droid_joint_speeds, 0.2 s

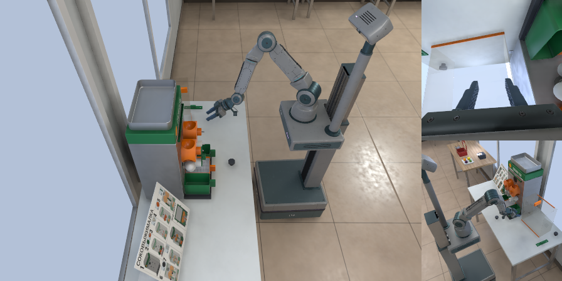R joints 34 44 32 125 11 -36 151, 632 -48 215, 78 -1 -62, 4 100 3, 50. Torso joints 598. Base. Camera 662 1308 1547, -2 -65 -76, -100 4 -1

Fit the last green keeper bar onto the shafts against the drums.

[0.39, 0.05, -0.09, -0.38, -0.21, 0.81, -0.11, 0.55, -0.002, 0.000, 0.000, 0.00]
